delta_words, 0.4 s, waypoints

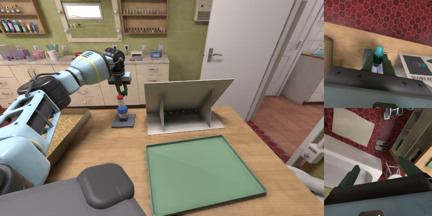R 394 219 -187, 0 100 0, -67 0 74, 110. L -220 324 678, -1 98 22, 100 0 4, 25. Base. Head 48 32. Camera 474, 0 53 85, 100 0 0

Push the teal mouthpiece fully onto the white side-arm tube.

R right 0 L right 1 down 7 near 6 tipaway 1 close 25 B500500500 E500500
